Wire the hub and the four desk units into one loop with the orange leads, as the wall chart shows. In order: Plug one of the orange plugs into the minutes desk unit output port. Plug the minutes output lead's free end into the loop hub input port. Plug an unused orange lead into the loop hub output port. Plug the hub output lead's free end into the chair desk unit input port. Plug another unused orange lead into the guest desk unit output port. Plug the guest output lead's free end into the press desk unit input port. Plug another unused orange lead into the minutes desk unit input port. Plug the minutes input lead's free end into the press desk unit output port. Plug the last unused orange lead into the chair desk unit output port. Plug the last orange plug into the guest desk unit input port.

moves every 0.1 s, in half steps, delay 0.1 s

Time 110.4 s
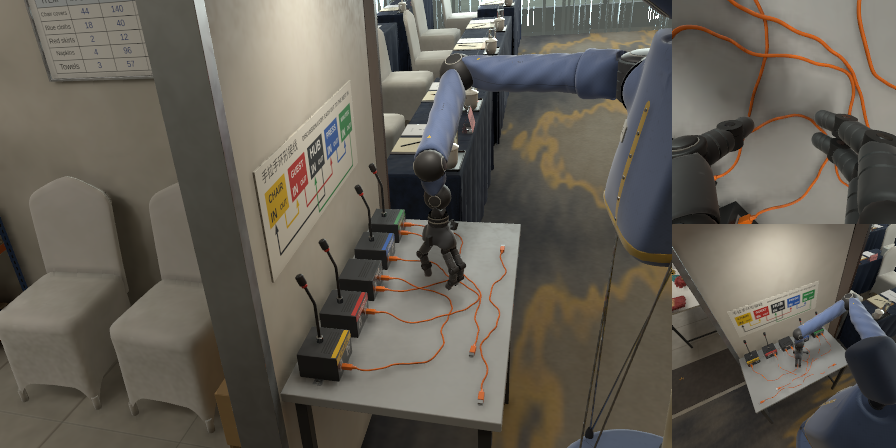C527 R549753647499600499565499424072t500452676i515546678m485547678e581623740

R511498390500476500500
R511498390500476500500
R513500389500476500500
R511500390500476500500e454512402
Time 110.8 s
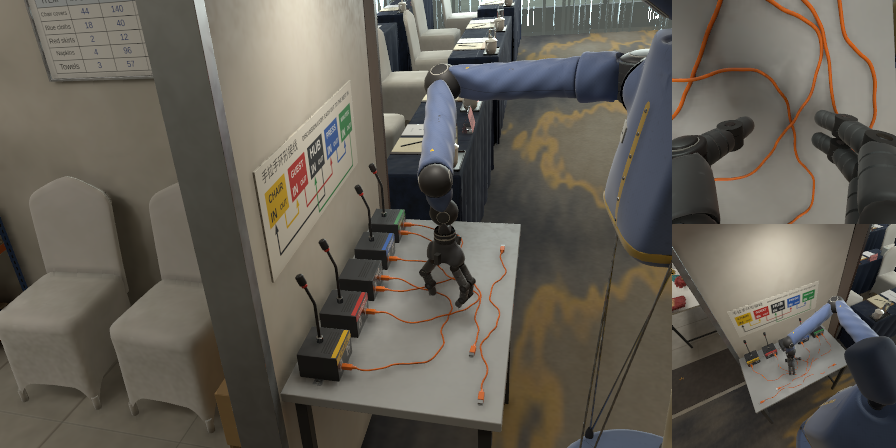C527 R551753626500600499577499436072t500452676i515546678m485547678e567625720

R511500390502476501500e457506401
R513500392502478501500e463510400
R512500396500478500500e469506405
R513500406500480500500
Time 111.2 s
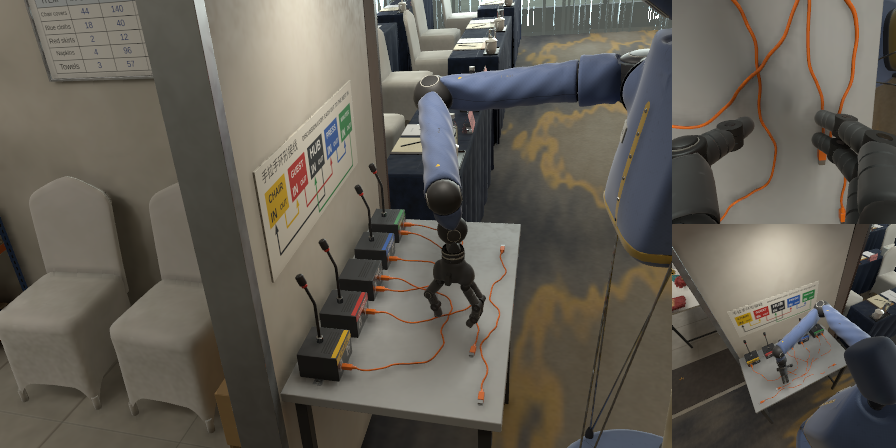C527 R552754598500600500588500453072t500452676i515546678m485547678e557627697

R508498430499486502500
R505498455499490502500
R502498480
hold
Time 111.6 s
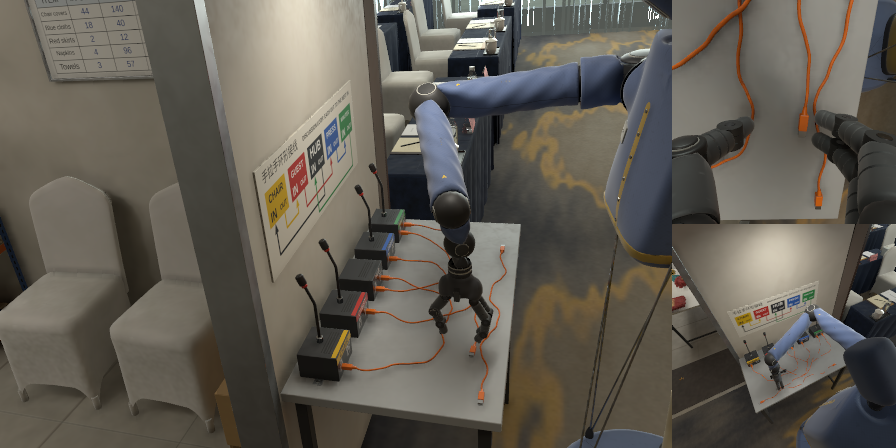C527 R553754582500600500593500464072t500452676i515546678m485547678e552628681

hold
hold
R503514500500502500500
R503530502500504500500
